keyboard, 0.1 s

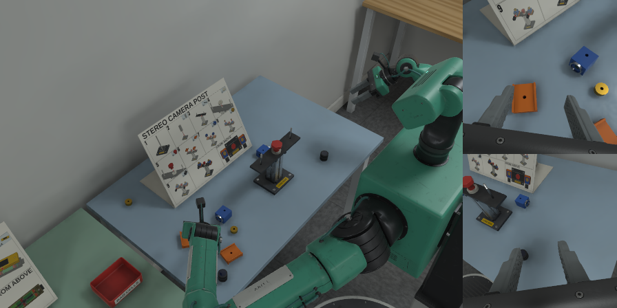R 440 1186 1456, -74 67 5, 6 0 100, 48. L -108 1334 982, -14 71 69, 98 18 0, 67. Base. Camera 1444, 0 71 70, 100 0 0

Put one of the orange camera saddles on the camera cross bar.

L> a9 f11 s2 i2 q3 l2
